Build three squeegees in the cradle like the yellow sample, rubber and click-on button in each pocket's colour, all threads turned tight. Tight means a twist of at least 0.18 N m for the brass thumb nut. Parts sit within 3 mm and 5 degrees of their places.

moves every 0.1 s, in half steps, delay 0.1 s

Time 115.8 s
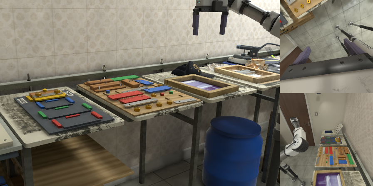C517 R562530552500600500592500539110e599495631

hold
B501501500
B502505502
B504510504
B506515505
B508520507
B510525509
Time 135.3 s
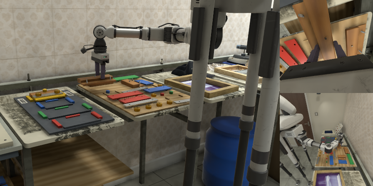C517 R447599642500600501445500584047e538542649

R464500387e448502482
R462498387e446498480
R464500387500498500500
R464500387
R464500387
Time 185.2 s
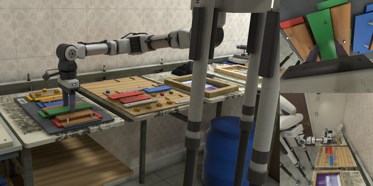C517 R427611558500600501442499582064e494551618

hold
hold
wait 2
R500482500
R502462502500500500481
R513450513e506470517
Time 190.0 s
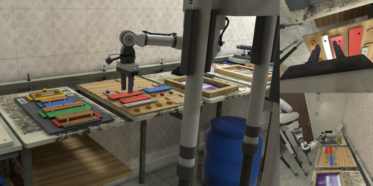C517 R485599585500600501443500582043e575544594

hold
hold
hold
hold
R500502500
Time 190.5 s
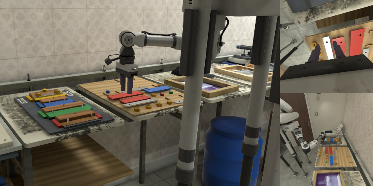C517 R485599584500600501443500582043e575544594

R498518500
R498536500
R498550498
R498556498
R498550500
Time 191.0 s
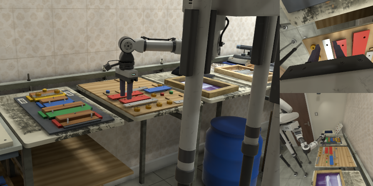C517 R484610584500600501443500582043e575549593

R498538500
R498526500
R498520500
hold
R500504500
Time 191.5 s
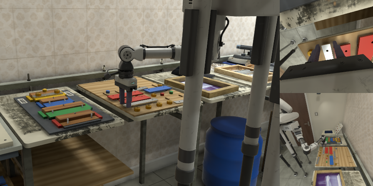C517 R484615584500600501443500582043e574552592

hold
R500500500500500500460
R500500500500500500460
R500500500500500500460
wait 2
R500500500500500500471
hold
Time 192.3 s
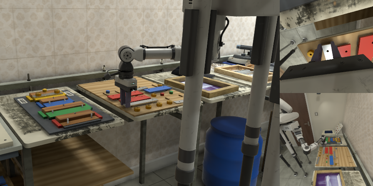C517 R484615584500600501443500582029e574552592

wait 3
R502500496
R505500492
R507500491
R507500493500500500510
R504500496500500500508
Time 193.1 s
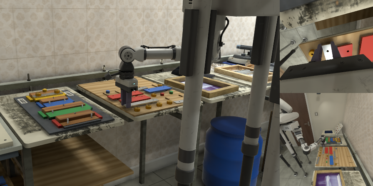C517 R485615582500600501443500582029e575553592

hold
hold
hold
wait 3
R502490500e500488502
R506482503
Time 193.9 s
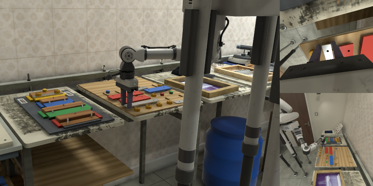C517 R485615582500600501443500582037e576552592

R519484512
R536492524500502500500
R552498536
R560500543
R558500541500502498500
